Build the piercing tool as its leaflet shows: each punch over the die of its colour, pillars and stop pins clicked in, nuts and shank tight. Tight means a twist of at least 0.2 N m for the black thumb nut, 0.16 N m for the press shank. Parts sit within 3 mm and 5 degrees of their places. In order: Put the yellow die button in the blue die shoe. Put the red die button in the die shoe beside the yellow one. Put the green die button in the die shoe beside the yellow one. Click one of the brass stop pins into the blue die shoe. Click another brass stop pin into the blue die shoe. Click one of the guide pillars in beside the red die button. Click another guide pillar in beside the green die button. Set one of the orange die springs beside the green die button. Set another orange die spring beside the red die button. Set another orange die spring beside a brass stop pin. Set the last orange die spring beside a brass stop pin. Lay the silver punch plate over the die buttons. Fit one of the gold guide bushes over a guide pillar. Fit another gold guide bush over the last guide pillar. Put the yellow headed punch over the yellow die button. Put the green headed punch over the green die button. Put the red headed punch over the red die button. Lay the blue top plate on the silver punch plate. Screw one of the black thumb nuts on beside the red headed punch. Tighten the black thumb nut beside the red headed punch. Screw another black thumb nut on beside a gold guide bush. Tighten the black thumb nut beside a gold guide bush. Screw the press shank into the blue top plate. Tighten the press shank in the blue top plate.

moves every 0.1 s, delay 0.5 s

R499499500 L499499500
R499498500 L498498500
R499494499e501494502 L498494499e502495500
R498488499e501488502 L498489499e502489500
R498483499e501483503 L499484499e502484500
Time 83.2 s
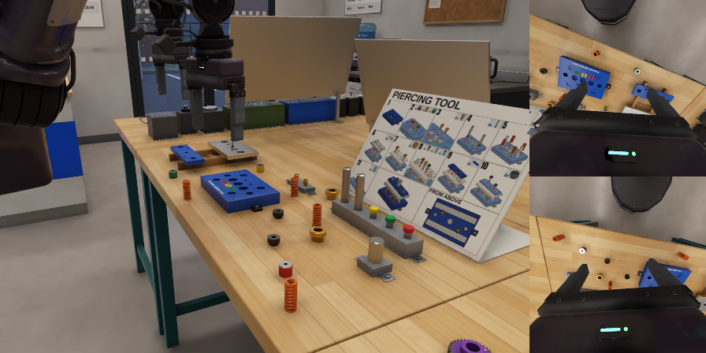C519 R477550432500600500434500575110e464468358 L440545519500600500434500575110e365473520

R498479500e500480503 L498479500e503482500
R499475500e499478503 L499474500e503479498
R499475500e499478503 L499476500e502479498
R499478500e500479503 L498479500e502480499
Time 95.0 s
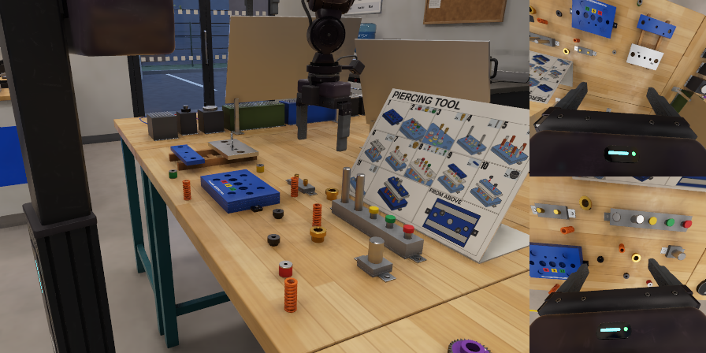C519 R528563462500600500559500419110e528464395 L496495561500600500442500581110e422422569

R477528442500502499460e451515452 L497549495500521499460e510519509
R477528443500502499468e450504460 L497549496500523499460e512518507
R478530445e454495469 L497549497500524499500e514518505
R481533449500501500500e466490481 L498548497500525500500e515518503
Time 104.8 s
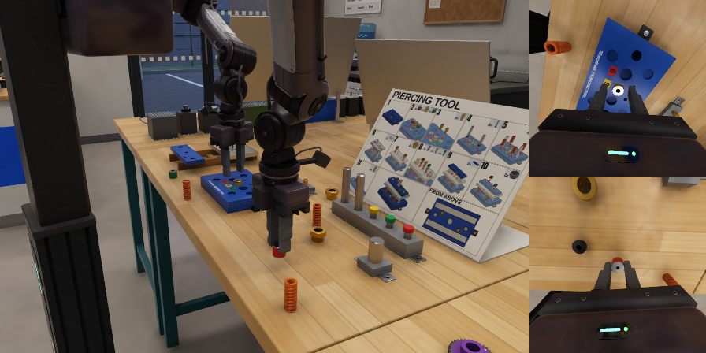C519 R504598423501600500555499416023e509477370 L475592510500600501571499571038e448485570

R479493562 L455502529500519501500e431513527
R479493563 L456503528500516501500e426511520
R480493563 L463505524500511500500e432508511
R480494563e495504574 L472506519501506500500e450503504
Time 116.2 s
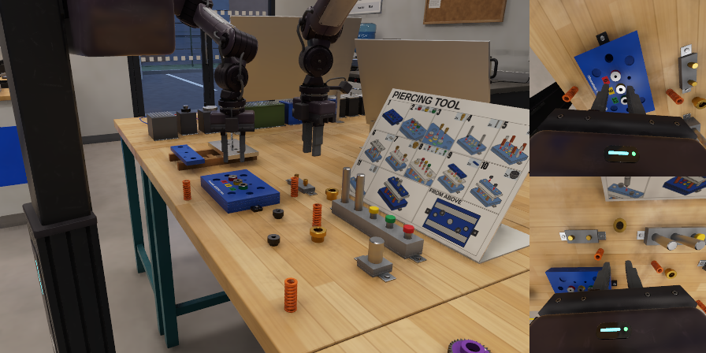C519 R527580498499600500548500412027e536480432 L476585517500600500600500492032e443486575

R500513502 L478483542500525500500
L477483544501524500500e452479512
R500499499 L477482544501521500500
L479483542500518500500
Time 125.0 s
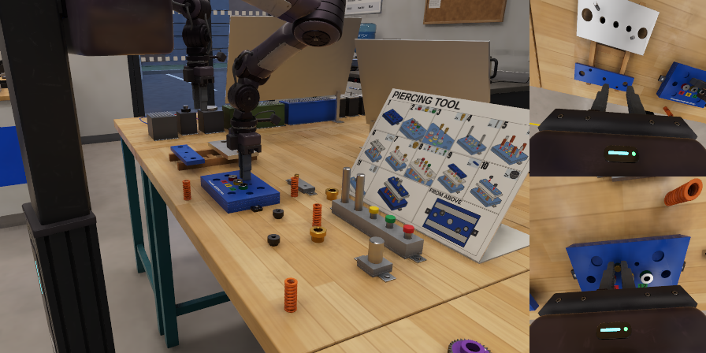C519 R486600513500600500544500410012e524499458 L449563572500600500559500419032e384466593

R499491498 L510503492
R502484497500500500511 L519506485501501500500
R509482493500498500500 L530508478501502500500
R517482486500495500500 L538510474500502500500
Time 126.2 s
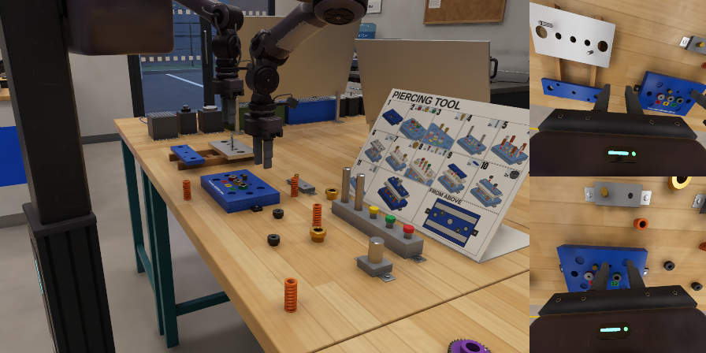C519 R502586500500600500562500421033e533487440 L477572554499600500553501415027e422469589

R541486468499479499500 L543518471500504499500
R541487468500481499500e495483470 L540518473
R539489469500484500500 L534519477500501500500
R536489473500487500500 L526519483500501500500
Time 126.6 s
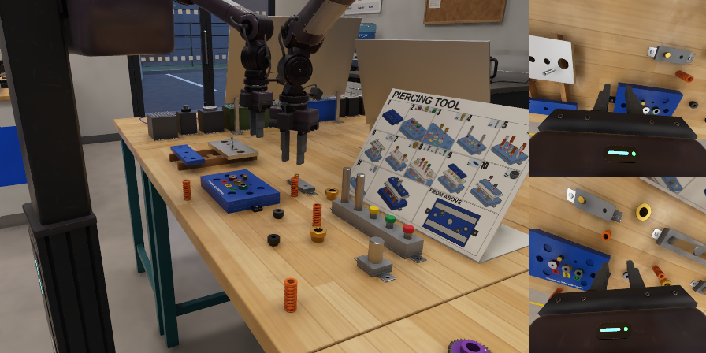C519 R520580486500600501584501446033e536479421 L498579539500600500548500412027e444475576

R530492477499492500500 L516519491
R523497481 L507519496
R516503488 L501511500
R510508492500500499500
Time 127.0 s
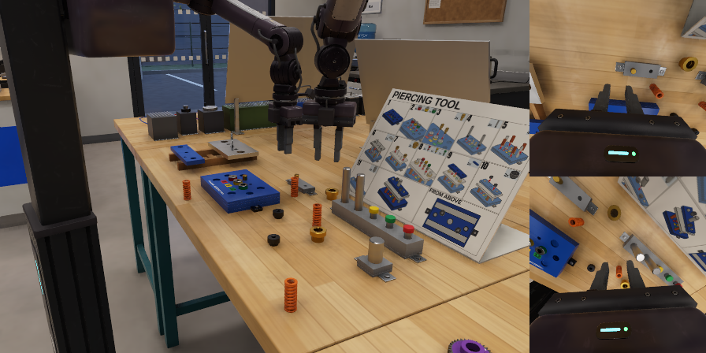C519 R539575472500600501596500472033e533472406 L516588527499600500544500410027e459483558

R503506496 L498499501
hold
hold
R499499500
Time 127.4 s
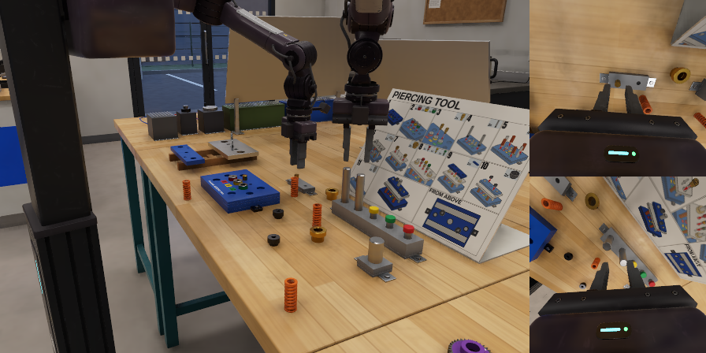C519 R550574464500600500598500479033e531471400 L521595524499600500544500410027e462488549

R499499500
hold
hold
hold
R497499501 L497499501
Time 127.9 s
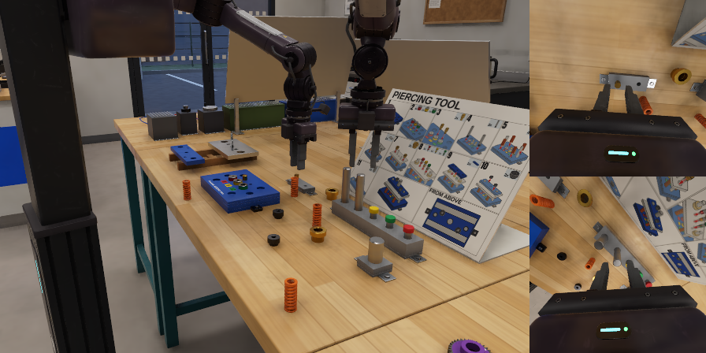C519 R552575463500600500598500479033e531472400 L521595524500600500544500410027e462488549

R497499502 L496499502
hold
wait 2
L498506499501501499500
L498514498
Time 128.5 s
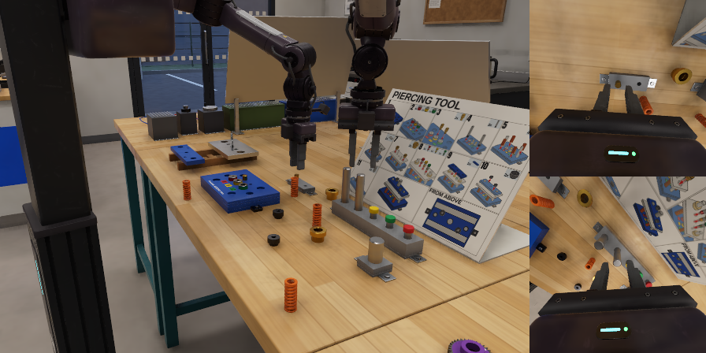C519 R551575463500600500598500479033e531472400 L521595524500600500544500410027e462488550

L498517498
L498515500500500500473
L498509500
hold
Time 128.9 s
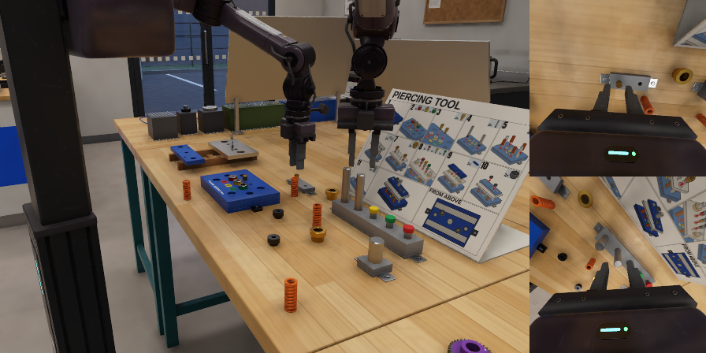C519 R551575463500600500598500479033e531472400 L521597524500600500543500410027e462489550

hold
hold
hold
L498497501
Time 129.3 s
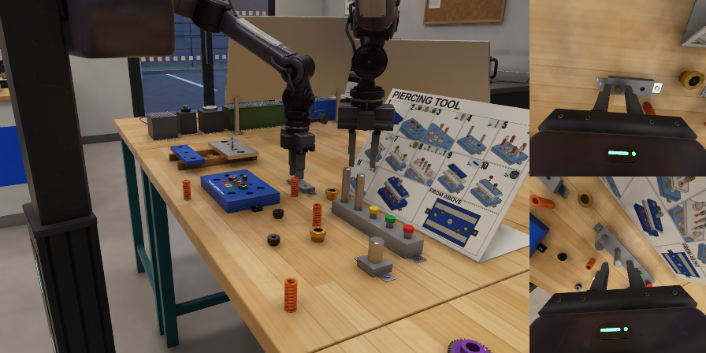C519 R551575463500600500598500479033e531472400 L521603524500600501543501410027e462493546

L498489501e500492501
L497481500e501486504
L492477497
L484477491
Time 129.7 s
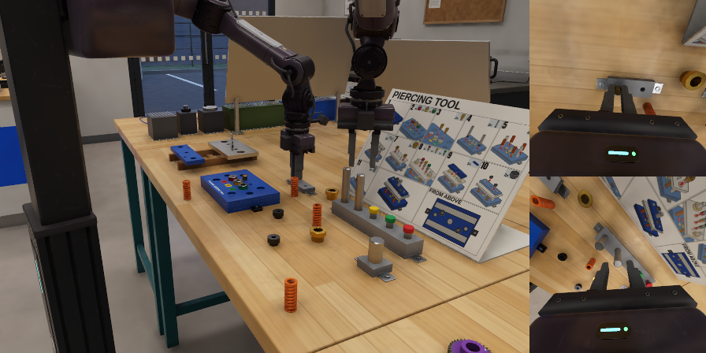C519 R551575463500600500598500479033e531472400 L521603524500600501543501410011e462493546

L469480483
L456485474
L449489470
L449493470
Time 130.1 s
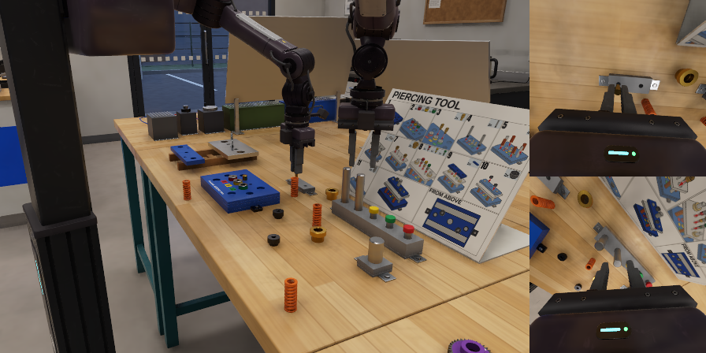C519 R551575463500600500598500479033e531471400 L520596523500600501543501410011e462488550

L457500475
R499499500 L469506482
L483512490
L493516496
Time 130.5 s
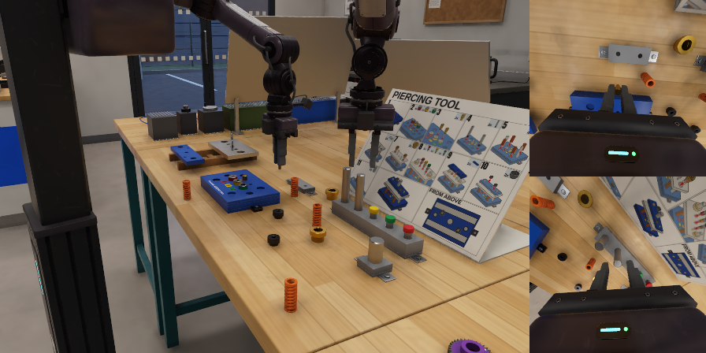C519 R551575463500600500598500479033e531471400 L500589512501600501543501410011e457484559

L497511500
hold
hold
hold
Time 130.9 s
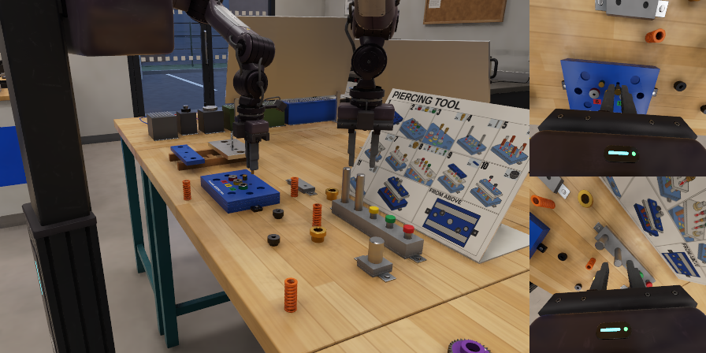C519 R551575463500600500598500479033e531471400 L489592505500600501543501410011e456488560

hold
hold
hold
hold
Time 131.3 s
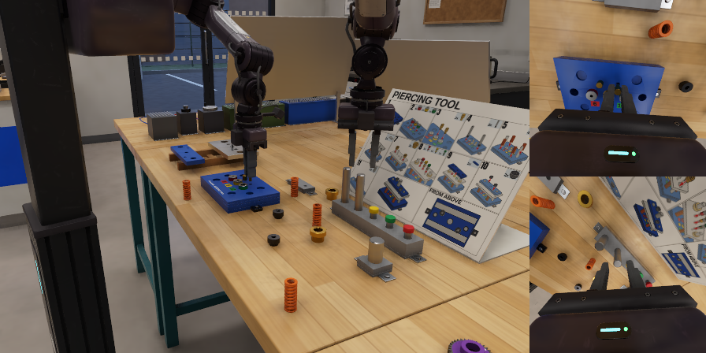C519 R551575463500600500598500479033e531471400 L489595505500600501543501410011e456489560

L500500500
hold
hold
L498499500
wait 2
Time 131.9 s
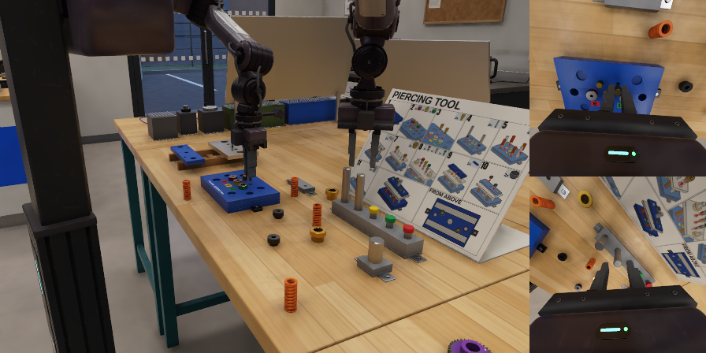C519 R551575463500600500598500479033e531471400 L489595505500600501543501410011e456489560

L498501501
L498503501
L498504500e501499499
L499505500
L499505500
L498505500
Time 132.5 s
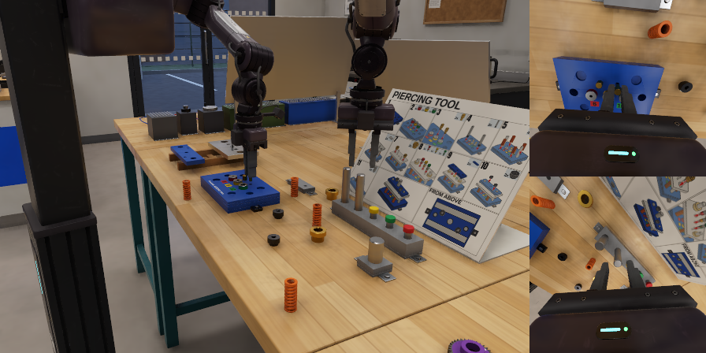C519 R551575463500600500598500479033e531471400 L489595505500600501543501410011e456490560

L499505500
L499506500
L499506500
L499507500
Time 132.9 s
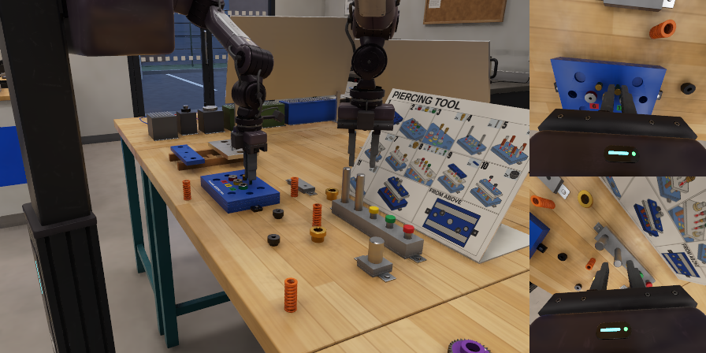C519 R551575463500600500598500479033e531471400 L489597505500600501543501410011e456490559

L499509500
L499510500
L499500500
hold
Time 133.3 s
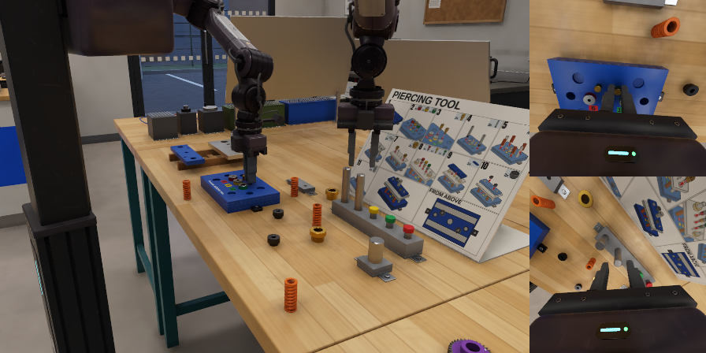C519 R551575463500600500598500479033e531471400 L489599505500600501543501410011e456491558

hold
hold
hold
hold
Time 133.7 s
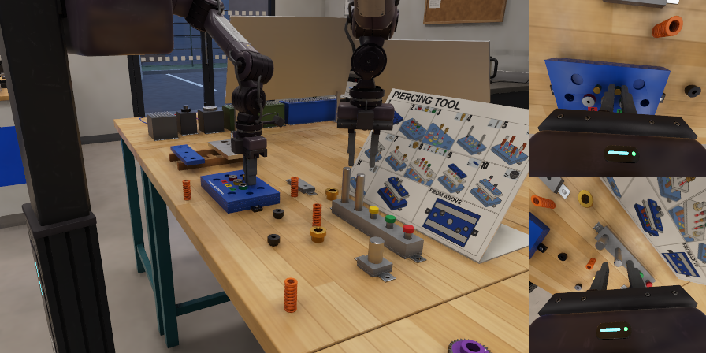C519 R551575463500600500598500479033e531471401 L489600505500600501543501410011e456492558

L499501500
L499502500
hold
L499503500
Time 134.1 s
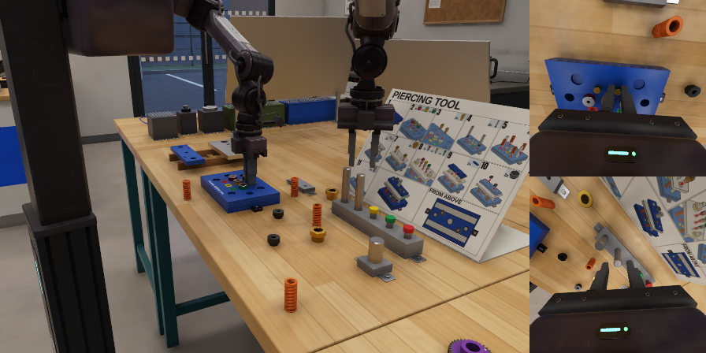C519 R551575463500600500598500479033e531471400 L489600505500600501543501410011e456492558

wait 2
R498506498
R498512496500499500500
R498516497
R499518499
R499518501
R499516501500500500468 L499503500499500499510
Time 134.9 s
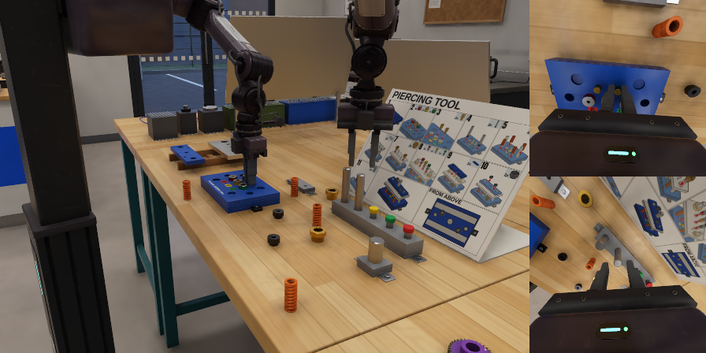C519 R551576463500600500598500479033e531472400 L489600505500600501543501410011e456492558

R499509500
hold
L499503500500500500500
hold
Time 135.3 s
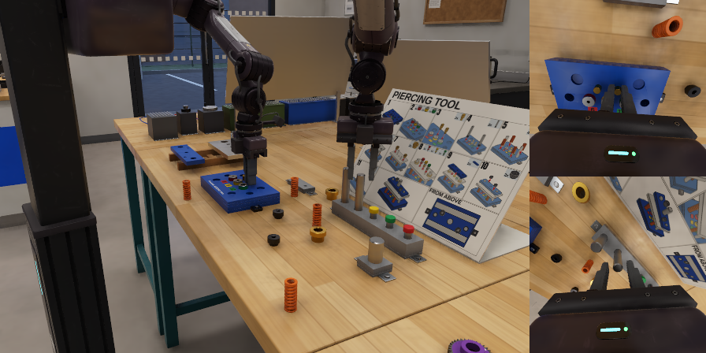C519 R551585462500600500598500480033e532475402 L489600505500600501543501410011e456492558

hold
hold
hold
R499497500 L499499500
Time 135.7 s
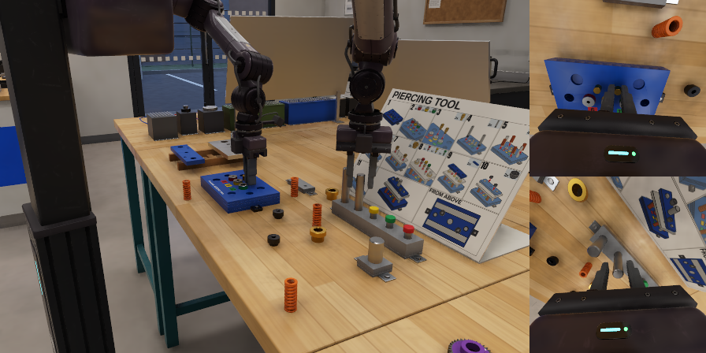C519 R551587462500600500598500480021e532476403 L489600505500600500543500410018e456492558

R499489500 L499491500
R498479501 L498481502
R498472501 L492476509499499499500
R495471501 L486476519
R485476506 L478476534500498500500
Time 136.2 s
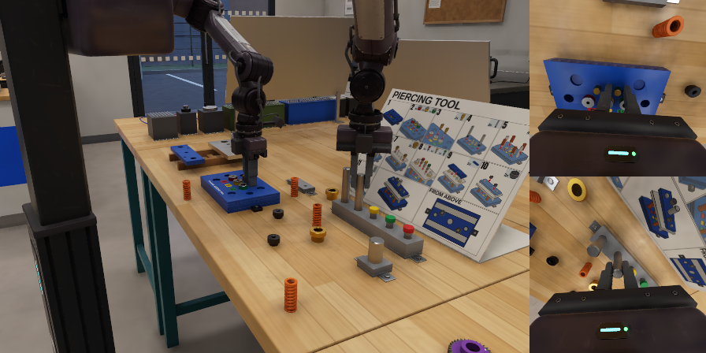C519 R551587462500600500598500480017e532476403 L489600505500600500543500410021e456492558

R472484512 L471475546500496500500
R458490519 L467476553500495500500
R448493526e508498522 L465477555500495501500e451475539
R444495531e511498533 L465477554500494501500e447475533
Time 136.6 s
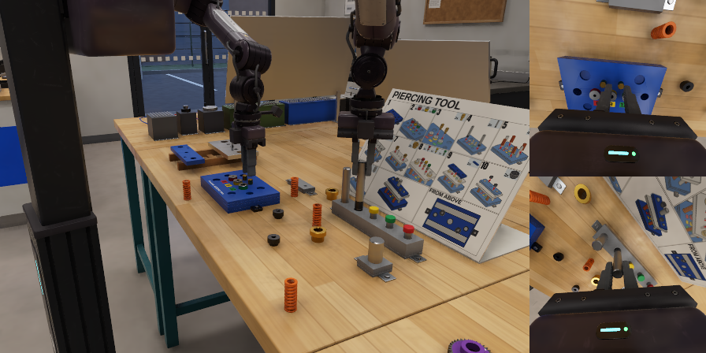C519 R551577462500600500598500480017e531472399 L487591509501600500544499410021e452487565

R445496533 L466477554500494500500e440479528
R445498535 L466478554500495501500e437481521
R446498537 L466478553500496501500e436483514
R448498538 L468480551500496500500
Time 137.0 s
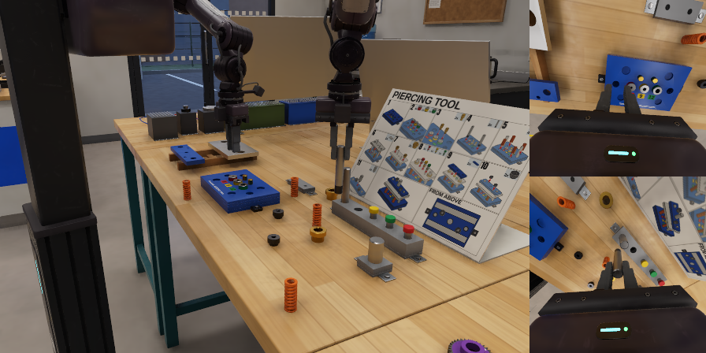C519 R534572470500600500598500480017e532471403 L473581531501600500550499413021e433477584

R449499540 L470482546
R450500540e490501567 L476486535500499501500
R452500542e483497568 L484490524
R455501543e478502562 L492495512
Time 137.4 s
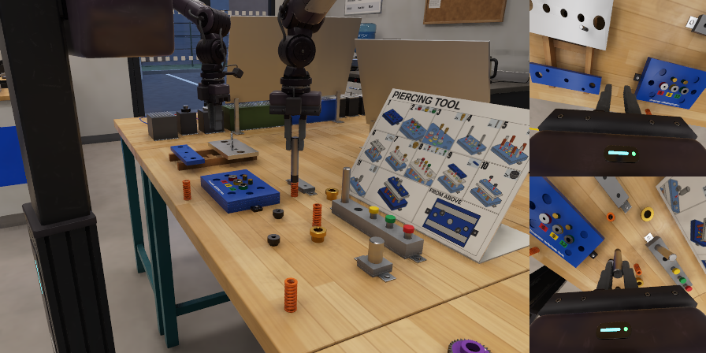C519 R511571485500600500598500480017e536473423 L459571555501600499557499418021e405468594

R458503542e473508556
R466506537
R475508530
R486511517
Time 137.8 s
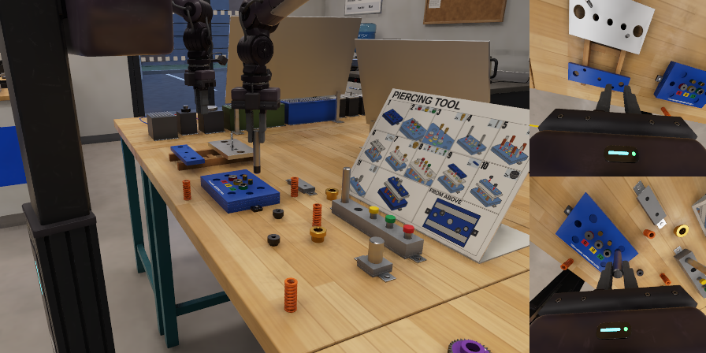C519 R486571507500600500598500480017e532474452 L448564572501600499559499419021e384466593

R495514505
R500509499
hold
R500499498
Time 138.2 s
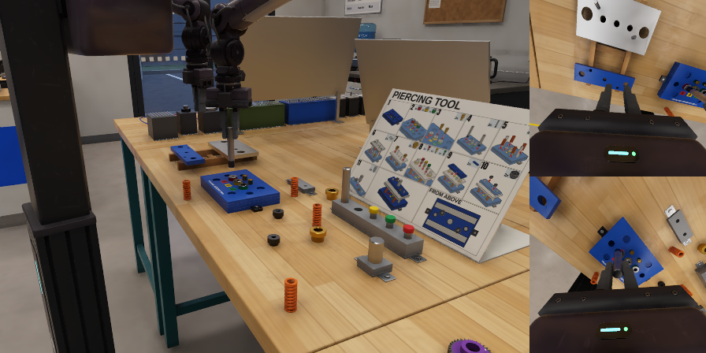C519 R473575523500600500598500480017e521478473 L448564572500600499558499419021e384466593

hold
L499499499
hold
hold
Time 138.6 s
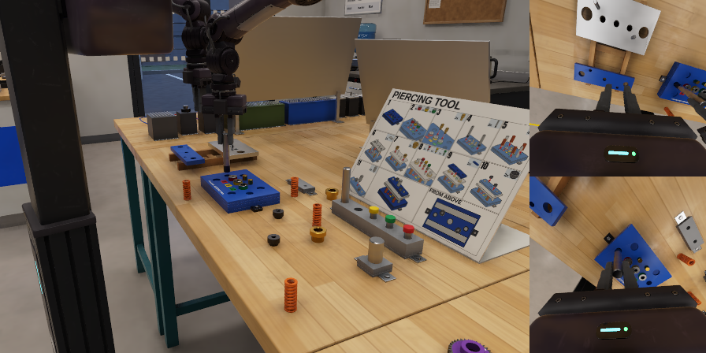C519 R473578523500600500598500480017e519480474 L448564572500600499558499419021e384466593

hold
hold
R500499498
R501499497 L500499498
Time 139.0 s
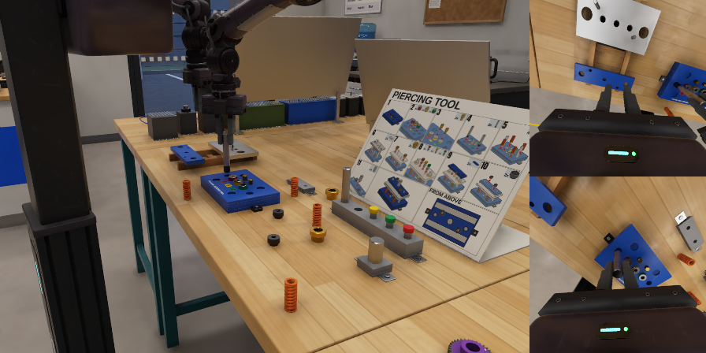C519 R472578523500600500598500480017e519480475 L448564572500600499559499419021e384466593

L501499497
hold
L500499498
hold
hold
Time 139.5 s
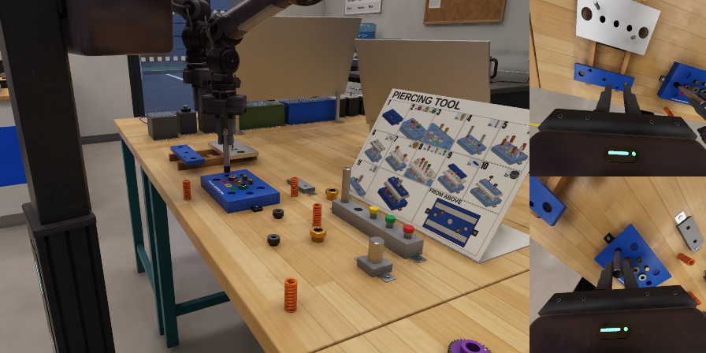C519 R473578523500600500598500480017e520480474 L448564572500600499559499419021e384466593

R499501498
R499503498
R500504498
R500504498
R500504498
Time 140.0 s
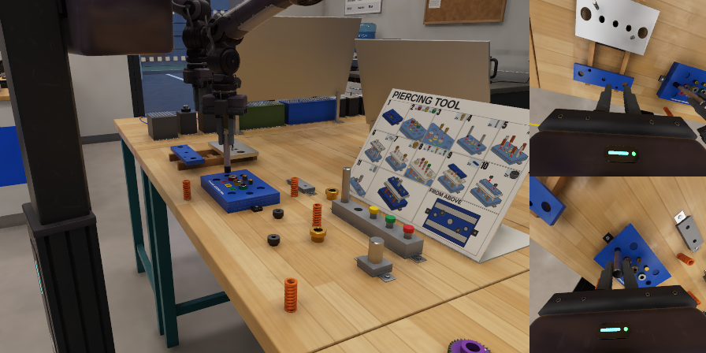C519 R473578523500600500598500480017e520480474 L449564572500600499559499419021e384466593

R500504499
R500505499
R500505498
R499504498
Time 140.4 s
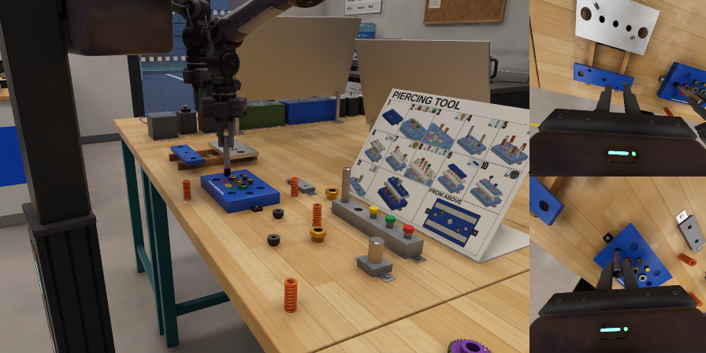C519 R473581523500600500598500480017e519481474 L449564572500600499559499419021e384466593

R500504498
R500505498
R500505498
R500504498
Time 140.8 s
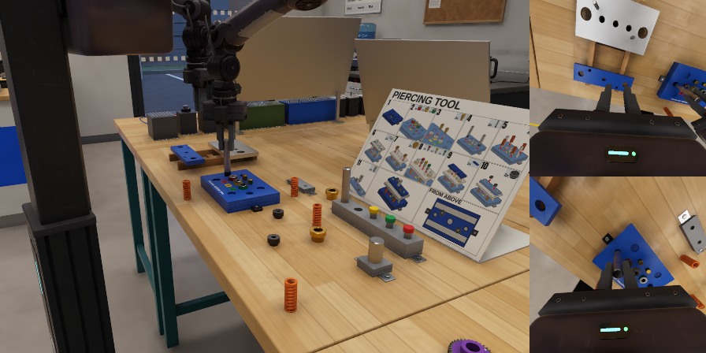C519 R473583523500600500598500480017e519483474 L449564572500600499559499419021e384466593

R499504498
R499506498
R500508498
R500511498
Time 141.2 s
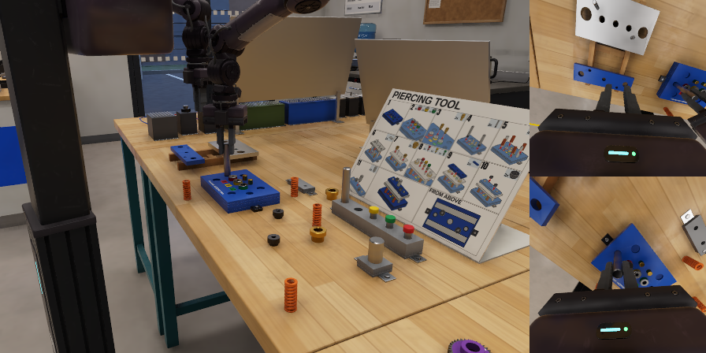C519 R473586523500600500598500480017e519484474 L449564572500600499559499419021e384466593

R500499499
hold
hold
hold
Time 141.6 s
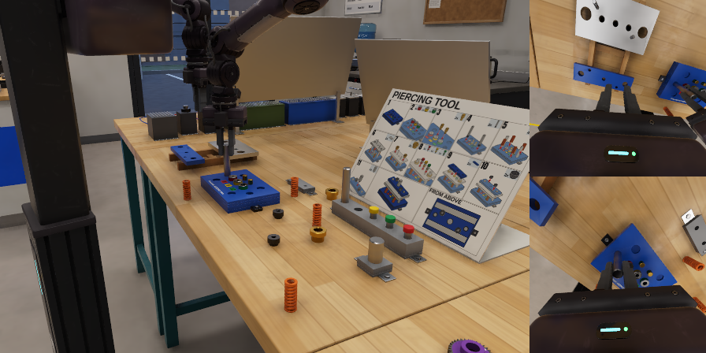C519 R473586523500600500598500480017e518484475 L449564572501600499559499419021e384466593

hold
hold
R499501498
R499502498
